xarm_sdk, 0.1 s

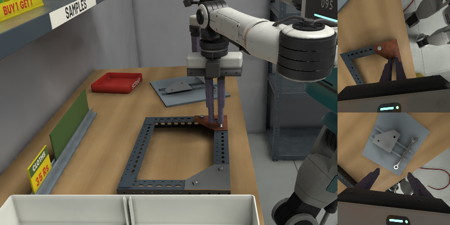R 347 -304 109, 0 0 -100, -89 -46 0, 102. L 423 -11 64, 0 0 -100, -91 41 0, 12. Base. Camera 677 832 478, -14 -90 -41, -98 19 -7
right.set_servo_cartesian([347.5, -303.7, 108.9, 180.0, -0.1, -62.7])
right.set_gripper_position(677)
left.set_servo_cartesian([422.9, -11.4, 63.7, 179.9, -0.1, -113.9])
left.set_gripper_position(81)
base.move(0.0, 0.0, 0.0)

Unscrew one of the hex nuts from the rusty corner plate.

left.set_servo_cartesian([445.0, -11.4, 64.2, 180.1, 0.0, -139.0])
left.set_gripper_position(1)
